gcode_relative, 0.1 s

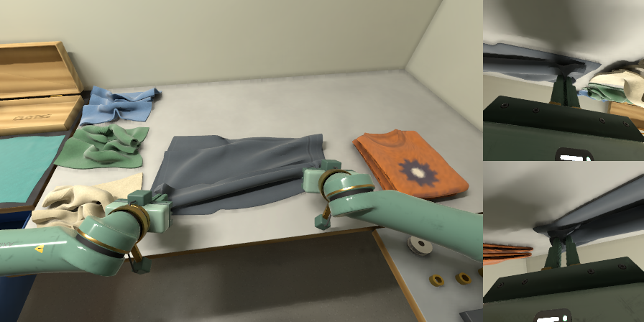R 560 -152 839, 77 2 -64, -3 100 0, 10. L 437 223 845, 77 1 -64, -3 100 -1, 3. Base. Head 6 49. Camera 171 8 1306, 66 6 -75, 10 -100 0

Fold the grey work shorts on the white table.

T1 G91 G1 X6.9 Y0.7 Z6.1 A0.0 B0.0 C0.0 S5.3
T2 G91 G1 X11.0 Y0.2 Z12.0 A0.0 B0.0 C0.0 S0.0
